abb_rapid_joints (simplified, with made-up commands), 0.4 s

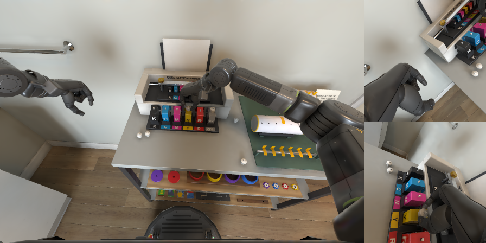R joints 74 30 -75 89 77 -58 -4, 523 -26 110, 1 1 -100, 50 87 1, 7, tips 15 32 124, 16 63 125, 7 45 63, -10 43 56, -22 42 50. L joints 44 75 -31 117 74 -71 20, 442 343 191, 0 -1 -100, -96 27 0, 21, tips 15 -22 124, 15 -72 126, 7 -44 74, -10 -40 66, -21 -39 59. Torso joints 319. Base. Head 0 50. Camera 80 2 564, 62 0 -78, 0 -100 0
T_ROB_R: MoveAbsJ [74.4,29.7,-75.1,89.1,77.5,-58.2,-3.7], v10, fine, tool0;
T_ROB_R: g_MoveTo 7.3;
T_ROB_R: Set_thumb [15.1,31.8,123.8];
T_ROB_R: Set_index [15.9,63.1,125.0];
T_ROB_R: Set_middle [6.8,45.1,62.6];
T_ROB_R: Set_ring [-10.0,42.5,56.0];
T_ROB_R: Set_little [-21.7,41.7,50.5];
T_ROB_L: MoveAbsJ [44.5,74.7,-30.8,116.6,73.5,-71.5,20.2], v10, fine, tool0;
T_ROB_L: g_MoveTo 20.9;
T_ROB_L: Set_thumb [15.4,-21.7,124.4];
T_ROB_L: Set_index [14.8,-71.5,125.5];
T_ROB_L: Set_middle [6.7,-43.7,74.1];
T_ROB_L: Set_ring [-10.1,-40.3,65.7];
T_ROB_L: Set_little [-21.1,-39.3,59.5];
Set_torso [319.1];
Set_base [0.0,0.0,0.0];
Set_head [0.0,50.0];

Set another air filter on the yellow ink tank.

T_ROB_R: MoveAbsJ [74.1,29.8,-75.2,89.1,77.4,-57.9,-3.8], v10, fine, tool0;
T_ROB_R: g_MoveTo 0.0;
T_ROB_R: Set_thumb [17.1,41.9,120.8];
T_ROB_R: Set_index [16.9,53.1,122.0];
T_ROB_R: Set_middle [6.8,45.2,62.5];
T_ROB_R: Set_ring [-10.1,42.8,56.0];
T_ROB_R: Set_little [-21.0,40.9,51.0];
T_ROB_L: g_MoveTo 20.6;
T_ROB_L: Set_thumb [15.6,-21.6,124.5];
T_ROB_L: Set_index [14.8,-71.3,125.5];
T_ROB_L: Set_middle [6.6,-43.9,74.2];
T_ROB_L: Set_ring [-10.2,-40.5,65.2];
T_ROB_L: Set_little [-21.5,-39.3,59.6];
